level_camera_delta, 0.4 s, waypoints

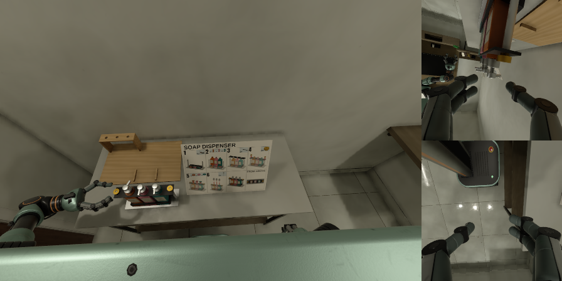R 299 727 21, 0 100 0, -5 0 100, 60, tips 0 -39 145, 12 38 146, -12 38 146. L -425 680 203, 93 19 32, -34 11 93, 48, tips 0 33 146, 12 -32 146, -12 -33 146. Base. Camera 1685, 0 83 56, 100 0 0

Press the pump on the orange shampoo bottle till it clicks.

R500500500500500500501t500499500i500501500m500501500 L511489503534519541486t500492499i500505500m500505500 B500500500
